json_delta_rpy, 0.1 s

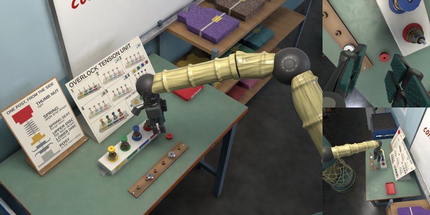R 825 18 140, -6 -14 -99, 86 -51 2, 42. Camera 32 509 1291, 56 -36 -75, -55 -84 -1

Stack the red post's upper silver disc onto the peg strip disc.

{"arm": {"position": {"x": 19.1, "y": 1.0, "z": 0.1}, "rotation": {"roll": 0.8, "pitch": -0.5, "yaw": -4.7}}}
